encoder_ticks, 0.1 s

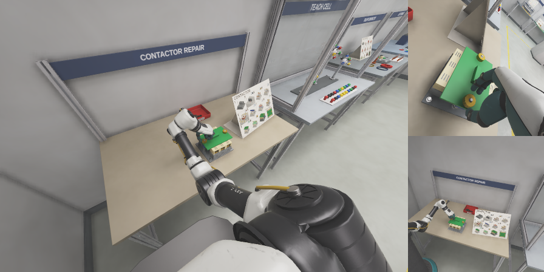R joints 34 -1 71 -39 -105 86, 517 -328 129, 0 0 -100, -9 -100 0, 36, tips 14 21 124, 24 72 126, 7 73 125, -10 40 66, -22 40 59. Torso joints 455. Base. Head -32 46. Camera 61 -45 709, 59 -36 -72, -52 -85 0
2433,2036,2859,1602,851,3021,36,14,21,124,24,72,126,7,73,125,-10,40,66,-22,40,59,455,0,0,2048,1690,2570

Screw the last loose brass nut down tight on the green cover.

2412,2038,2912,1607,875,2936,36,14,21,124,24,73,125,7,73,125,-10,40,65,-21,40,59,455,0,0,2048,1690,2570
